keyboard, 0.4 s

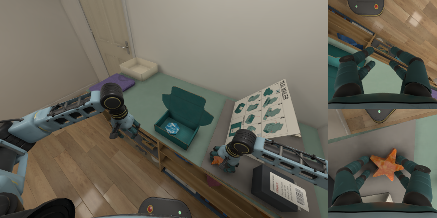R 288 589 186, 0 100 0, -69 0 72, 57, tips 19 -36 131, 19 37 131, -19 37 131, -19 -38 131. L -164 445 266, 0 100 0, -100 0 9, 34, tips 19 25 131, 19 -25 131, -19 -25 131, -19 25 131. Base. Camera 615, 0 73 69, 100 0 0

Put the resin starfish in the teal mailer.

R> f1 x27 thumb 0 8 -3 index 0 -12 -3 middle 0 -13 -3 ring 0 12 -3
